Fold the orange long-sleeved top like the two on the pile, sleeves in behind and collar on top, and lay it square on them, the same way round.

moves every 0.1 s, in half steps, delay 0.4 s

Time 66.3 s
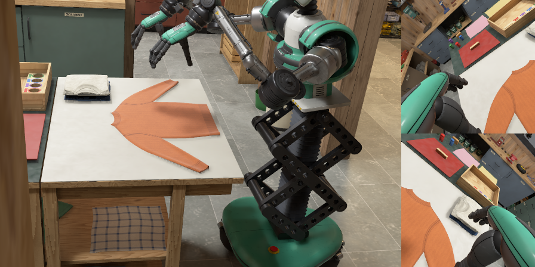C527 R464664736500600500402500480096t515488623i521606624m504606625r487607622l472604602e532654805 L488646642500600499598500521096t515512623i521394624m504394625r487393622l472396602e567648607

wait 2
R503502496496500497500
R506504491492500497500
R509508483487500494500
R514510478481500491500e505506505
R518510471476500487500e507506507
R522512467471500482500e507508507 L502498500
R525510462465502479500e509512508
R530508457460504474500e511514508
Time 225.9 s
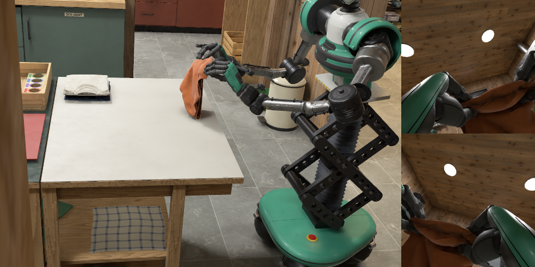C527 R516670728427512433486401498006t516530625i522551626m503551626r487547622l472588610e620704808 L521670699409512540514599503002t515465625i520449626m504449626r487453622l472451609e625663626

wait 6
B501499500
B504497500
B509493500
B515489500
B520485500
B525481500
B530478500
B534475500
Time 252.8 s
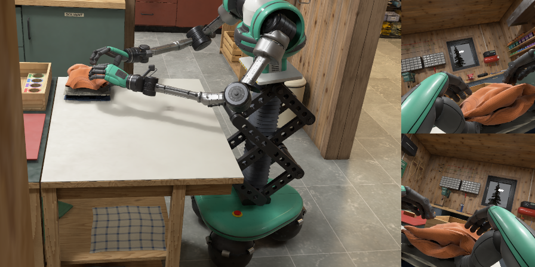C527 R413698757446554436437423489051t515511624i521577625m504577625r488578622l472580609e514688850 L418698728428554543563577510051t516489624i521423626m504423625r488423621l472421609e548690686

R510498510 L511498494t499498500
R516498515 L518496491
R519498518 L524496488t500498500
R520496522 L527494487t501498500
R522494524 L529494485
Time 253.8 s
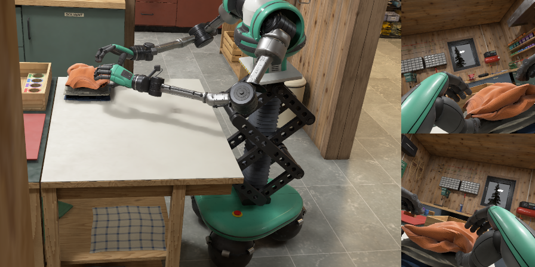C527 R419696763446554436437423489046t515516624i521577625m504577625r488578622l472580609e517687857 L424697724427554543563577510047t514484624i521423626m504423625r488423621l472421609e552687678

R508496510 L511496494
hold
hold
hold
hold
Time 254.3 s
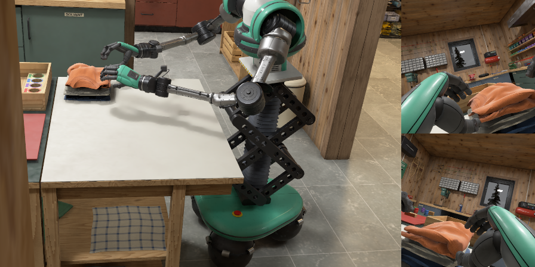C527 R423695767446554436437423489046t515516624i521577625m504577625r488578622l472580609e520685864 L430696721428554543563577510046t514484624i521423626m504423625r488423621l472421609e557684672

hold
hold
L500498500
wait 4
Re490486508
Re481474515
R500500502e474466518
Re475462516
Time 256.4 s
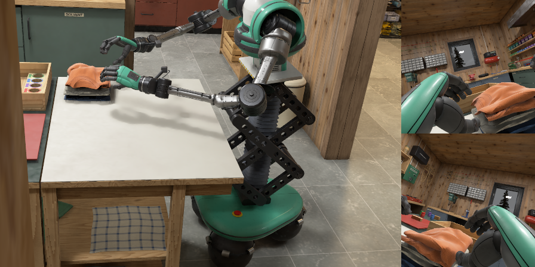C527 R422689769450553431443420480046t515516624i521577625m504577625r488578622l472580609e514675870 L430695717428554544563577510046t514484624i521423626m504423625r488423621l472421609e560686672

R477474494513490494500e470476488 L493498472500504500500
R472478489514492492500e459462491 L492500474
R466480486516496491500e458464482 L490500476500502500500
R462482483517498487500 L488498477500504500500
R460484483517502485500 L488498477
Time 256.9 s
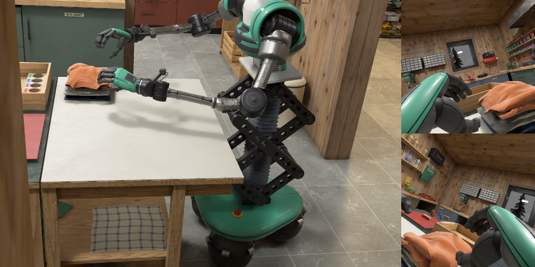C527 R418682769459560431446423465046t515516624i521577625m504577625r488578622l472580609e514678867 L429695710429554546564577508046t514484625i521423626m504423625r488423621l472421609e561691678

R461486481517506483500 L485500479500504500500
R463488481519510483500 L483500481500506500500
R463492481519514483500 L481500480500506500500
R465496481519516483500 L481500480500504500500
R467498482521520484500 L481502482500504500500
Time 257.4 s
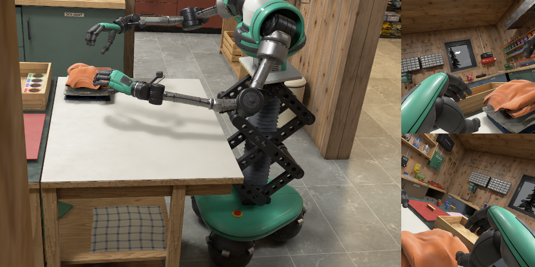C527 R409679765468573440439436454046t515516624i521577625m504577625r488578622l472580609e503669861 L426695704431554548564577506046t514484624i521423626m504423625r488423621l472421609e558692681

R467496482521524485500 L479502482500506500500
R467498482519526487500 L477502484500506500500
R469500480519528487500 L477502484500504500500
R471502481519530487500 L476502486500504500500
R473502481516532489500 L476502486500504500500
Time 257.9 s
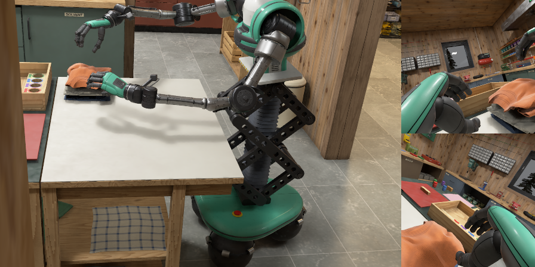C527 R400678761474587458424455454046t515516624i521577625m504577625r488578622l472580609e494662849 L421695699433554552564577503046t514484624i521423626m504423625r488423621l472421609e551691684

R473504483516536491500 L476504487500504500500
R475506483514536492500 L475504489500504500500
R480506486512534492500e492460430 L477502492500504500500
R486504489510532490500 L479502492498504500500
R487500494508530491500 L481504493
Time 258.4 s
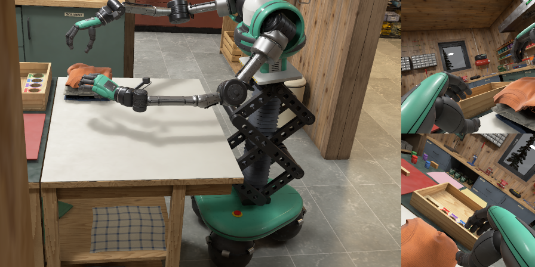C527 R392679757477595478409471470046t515516624i521577625m504577625r488578622l472580609e489655833 L415696695436554555564577500046t514484624i521423626m504423625r488423621l472421609e542686686

R489502492506526491500 L483502495500502500500
R495502495503516494500 L488500498
R501500496502506498500
R500500502 L500500500
hold
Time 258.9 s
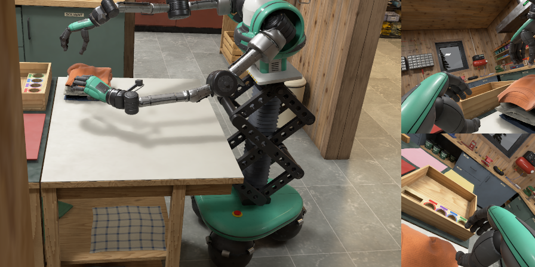C527 R388680755481598493402481496046t515516624i521577625m504577625r488578622l472580609e488645814 L410697693438554557564577498046t514484624i521423626m504423625r488423621l472421609e532679689

hold
hold
hold
hold
R500500500
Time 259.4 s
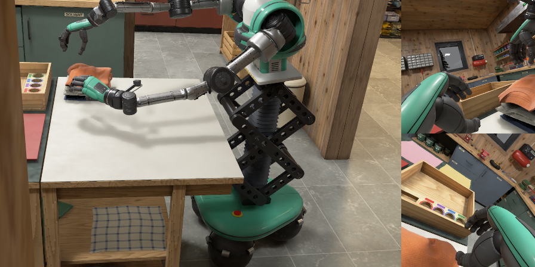C527 R387681754483598495402483501046t515516624i521577625m504577625r488578622l472580609e489642807 L408697693438553557564577498046t514484625i521423626m504423625r488423621l472421609e529676690

hold
hold
hold
Ri500501500
Rt516508501i501511500m500505501r500501500
Rt540527494i502533495m500521503r499512501l499504499
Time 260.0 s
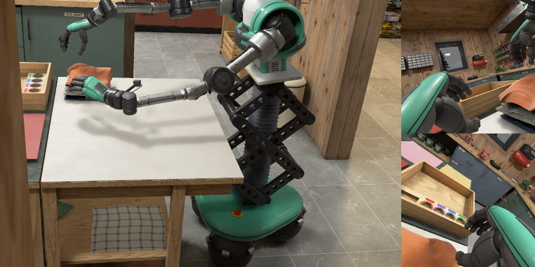C527 R387681754483598495402483501046t515516624i521577625m504577625r488578622l472580609e489642806 L408697693438553557564577498046t514484624i521423626m504423625r488423621l472421609e530676690

Rt551548478i505553481m500544498r498534497l496512497
Rt535562462i504546477m500558484r496551487l491529488
Rt500563455i503526483m500546480r496549477l490534481
Ri501510492
Rt487517488i501507493m500510491r499512489l497513489
Rt492504499m500507492r500505495l499506493
R502500498r500503497
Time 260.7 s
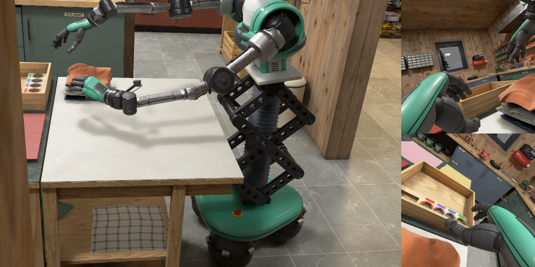C527 R387681754483598495402483501048t571563604i525630610m504623623r485614619l468595605e489642806 L408697693438553557564577498046t514484625i521423626m504423625r488423621l472421609e530676690

R513506494501498504500
R526514490500496510500
R536522490501494514500t500501499
R541526489501494516500
R541530487501492516500
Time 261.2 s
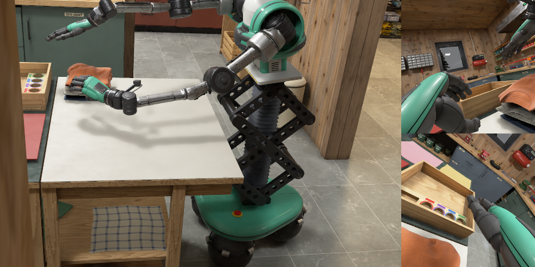C527 R387681754483598495402483501029t556603575i527643597m504652603r483645598l461622586e489642806 L408697693438553557564577498046t514484625i521423626m504423625r488423621l472421609e530676690

R539534487501492516500
R537538486503492519500
R535542486503492519500
R533544488501492518500e509530526
R528542489501492518500
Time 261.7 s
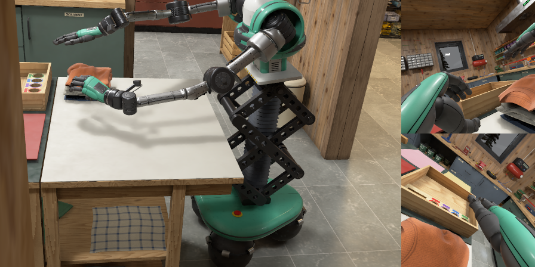C527 R395686751470595495405470496029t556604574i527643597m504653602r483645597l461622585e488653821 L408697693438553557564577498046t514484625i521423626m504423625r488423621l472421609e530676690

R522542492501492516500
R518542491500494512500
R513540494499496508500
R509534494499496508500
R504532499
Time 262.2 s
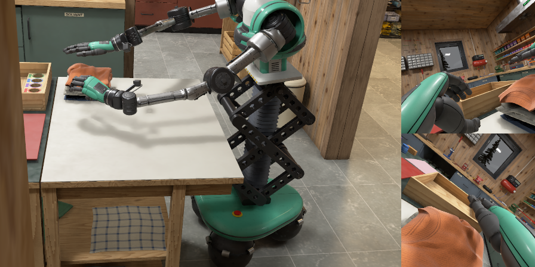C527 R403696748455589494412454489029t555604574i527643597m504653602r483645597l461622585e491662828 L408697693438553557564577498046t514484624i521423626m504423625r488423621l472421609e530677690

R502530500
R500528500
R500526500
R500524500
R502522500
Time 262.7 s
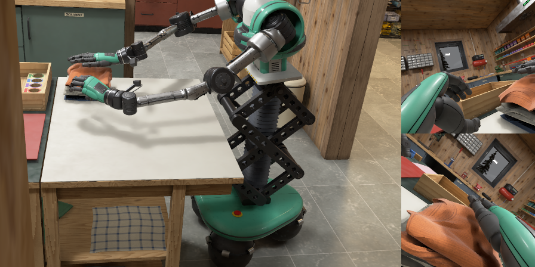C527 R406706746448585491416447486029t555604574i527643597m504653602r483645597l461622585e493668829 L408697693438554557564577498046t514484625i521423626m504423625r488423621l472421609e530677690

R502516500e501500496
R500514500
R498510500
R502510500
hold
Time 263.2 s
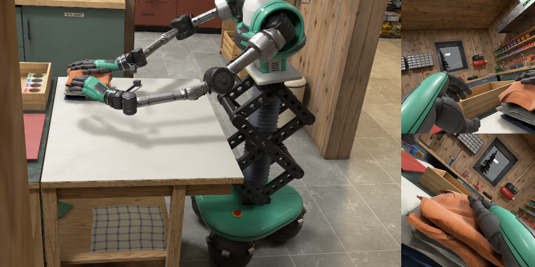C527 R406713746448585491416447485029t555604574i527643597m504653602r483645597l461622585e495670827 L408697693438554557564577498046t514484625i521423626m504423625r488423621l472421609e530677690

Rl499500501
hold
hold
hold
hold
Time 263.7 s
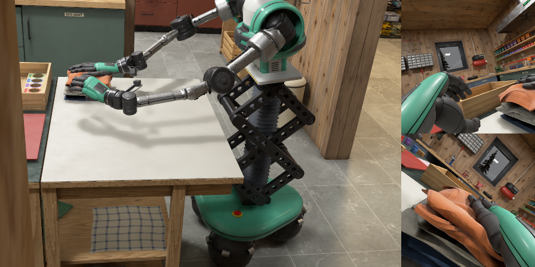C527 R406715746448585491416447486029t555604574i527643597m504653602r483645597l461623585e495671826 L408697693438553557564577498046t514484625i521423626m504423625r488423621l472421609e530676690

Rr500499501
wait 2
R502506500499500496500
R504510501499500492500
R504512501502500490500r499500500
R504510501502500490500
R502510500l501499500
Rm501500501r500499501
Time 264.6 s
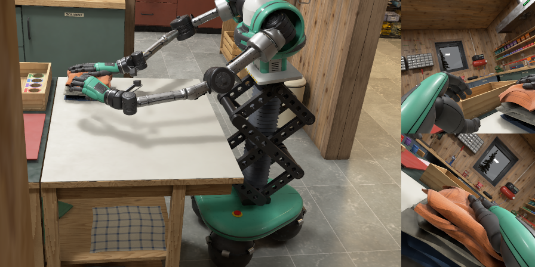C527 R406716746448585491416448486029t555604574i527643597m504653602r483645598l460623585e495671826 L408697693438553557564577498046t514484625i521423626m504423625r488423621l472421609e530676690

R500504500
R500498500
R500490500t501499501r500498502l500499502
R500480500
R500470500
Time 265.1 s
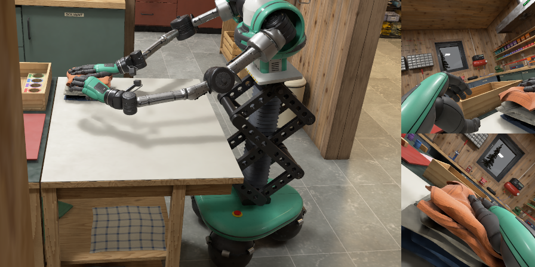C527 R407717746453588492413452485029t555604574i527644597m504654601r482646596l460623584e495670826 L409697693438553557564577498046t514484624i521423626m504423625r488423621l472421609e530676690

R500462500
R500454500t499501499r500501500
R502446500l500501499e488476512
R505440507
R508438512502500498500r500501499
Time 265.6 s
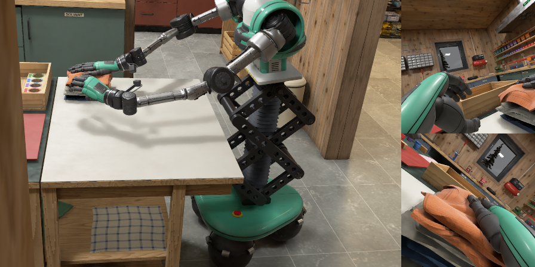C527 R407714746454588492413453485030t556603575i527643597m505653602r482644598l460622586e494669827 L408697693438553557564577498046t514484625i521423626m504423625r488423621l472421609e530676690

R513440519501500494500r500502498
R516444525501500492500
R515456527502500490500
R514468525502500490500
R507484516
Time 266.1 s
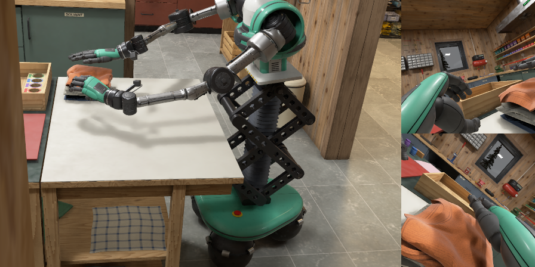C527 R408700747454588492413453485029t555604574i527643597m505653602r482645598l460623585e492664831 L408697693438553557564577498046t514484625i521423626m504423625r488423621l472421609e530676690

hold
hold
R508496512e501492516 L513494496t501501500i500499500m500499500r500499500l500499500
R517492528500498500500 L528488493t501506500i500494500m500493500r500493500l500493500
R525488539 L540482491t500512500i500488500m500488500r500488500l501491500
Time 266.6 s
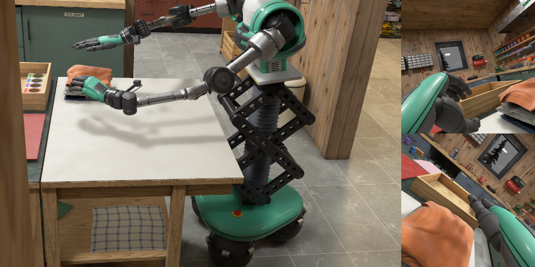C527 R411690753460591493410459485029t555604574i527643597m505653602r482646597l460623585e491661838 L408697693438553557564577498046t514484625i521423626m504423625r488423621l472421609e530676690

R529490544500496500500 L545482490t500516500i500484500m500484500r500484500l500486497e555530465
R530490548 L547482488t500517500i500483500m500483500r500486500l500486495
R531492552500496498500 L551482489t500517498i500484498m500483500r500483500l499486494
R533494555500496498500 L555482490500498500500
R534496557500496500500 L559482488500496500500
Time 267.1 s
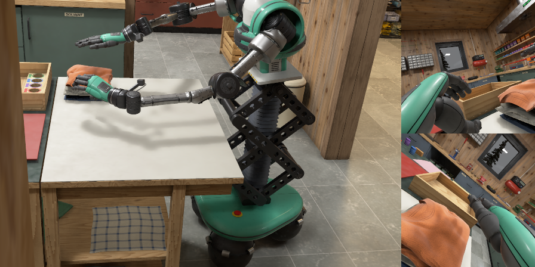C527 R414689758460591493410459484029t555604574i527643597m505653602r482646597l460623585e492660844 L413695692438554557564577498059t515490625i521416626m504416625r488416622l472414609e536681687

R536500559500496500500 L561484489502488500500
R536500559500494498500 L563486491502482500500
R536500559500494498500e537478566 L562488493500480500500
R534500559500494498500 L562486493500480500500
R532500559 L560488493500480500500
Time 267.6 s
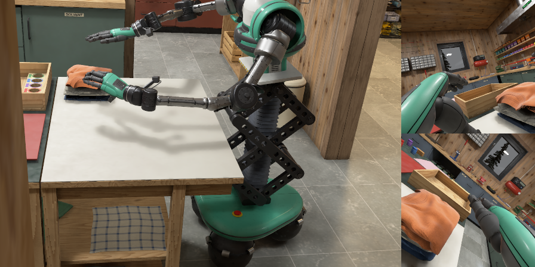C527 R422687771460591491411459481029t555604574i527643597m505653602r482646597l460623585e498659860 L426691689437554555564577498096t515512623i522395624m504394625r488394622l472396602e552687678

R531500554500496498500 L556490494500482500500e573478465
R530500550500496500500 L552492495500484500500e566468463
R526500547500496500500 L550494495500484500500e557460464
R523498543500496500500 L545494496502486500500
R520500536 L537496499500488500500e538458470
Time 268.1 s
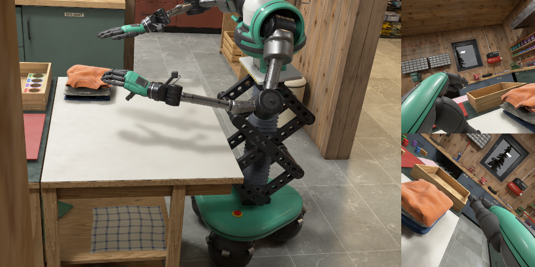C527 R431687787461591489412459477029t555604574i527643597m505653602r482646597l460623585e508655876 L442687686428554543564576510096t515512623i522394624m504394625r488393622l472396602e575688670

R512500523500498498500 L520498500500494500500e519476483
Le507492495
L500500500
hold
R502500500
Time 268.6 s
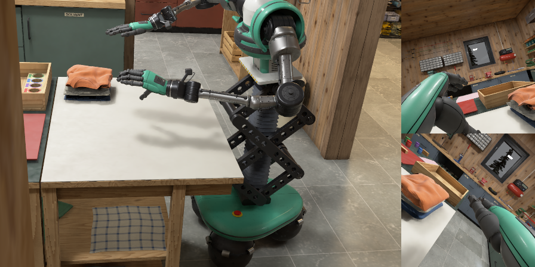C527 R438687798460591488413459474029t555604574i527643597m505653602r482646597l460623585e518649887 L454686685423554533561577519096t515512623i522394624m504394625r488393622l472396602e589678661

hold
hold
hold
hold
hold
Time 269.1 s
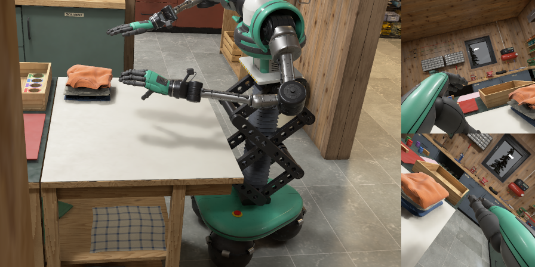C527 R438687799461591488413459473029t555604574i527643597m505653602r482646597l460623585e519648888 L455686685422554533561577519096t515512623i522394624m504394625r488393622l472396602e590676660

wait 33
Rr500501498
Rt506496502i500497503m500499501
Rt521476515i498489512m499491508r501500500l500499501
Rt519447534i496480518m499480516r502488511l502496505
Rt492421545i495472520m499465519r503478517l506490511
Rt447411535i497474515m500467514r504468518l509488512
Rt448437516r503475511l508487511
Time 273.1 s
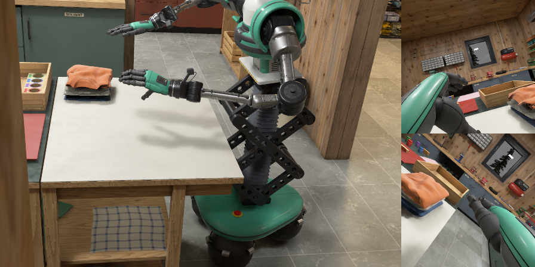C527 R439687799461591488413459473030t559602575i526641599m505652603r482644599l460623585e519648888 L455686685422554533561577519096t515512623i522394624m504394625r488393622l472396602e590677660

Rt462466501m500489502
Rt485486497l502495504
Rt492494498i500499501m500497500
Rt496498499
hold
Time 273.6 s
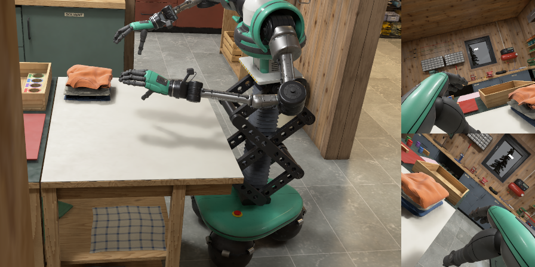C527 R439687799461591488413459473096t527496625i521607623m504611625r487609621l470608600e519648888 L455686685422554533561577519096t515512623i522394624m504394625r488393622l472396602e590677660

Rl501500500
hold
hold
hold
hold
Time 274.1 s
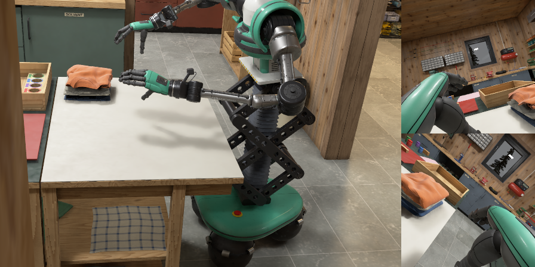C527 R439687799461591488413459473096t515488623i521606624m504607625r487607622l471605602e519648888 L455686685422554533561577519096t515512623i522394624m504394625r488393622l472396602e590677660

hold
hold
hold
hold
hold
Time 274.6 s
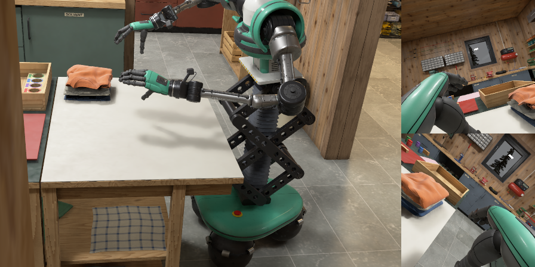C527 R439687799461591488413459473096t515488623i521606624m504607625r487607622l472605602e519648888 L455686685422554533561577519096t515512623i522394624m504394625r488393622l472396602e590677660

hold
hold
hold
hold
hold
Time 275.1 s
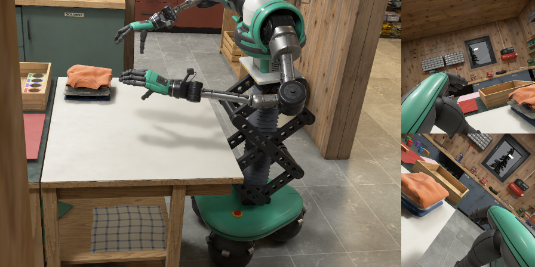C527 R439687799461591488413459473096t515488623i521606624m504607625r487607622l472605602e519648888 L455686685422554533561577519096t515512623i522394624m504394625r488393622l472396602e590677660

done
